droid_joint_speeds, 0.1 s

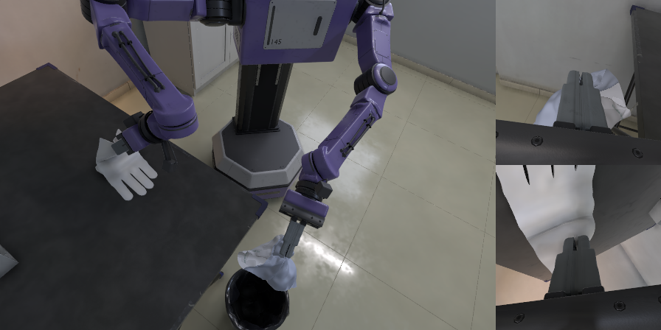R joints 127 68 43 105 10 146 -74, 433 -516 806, -23 -71 -66, 74 -57 35, 3. L joints 70 -7 103 45 14 24 42, 733 -171 777, 78 -55 -31, -57 -82 0, 2. Torso joints 551. Camera 884 -335 1342, -55 18 -82, 19 98 9

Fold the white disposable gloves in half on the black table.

[-0.29, -0.34, 0.13, -0.20, 0.15, -0.12, 0.03, 0.96, 0.00, -0.01, 0.00, -0.01, 0.01, -0.01, 0.00, 0.97, 0.000]
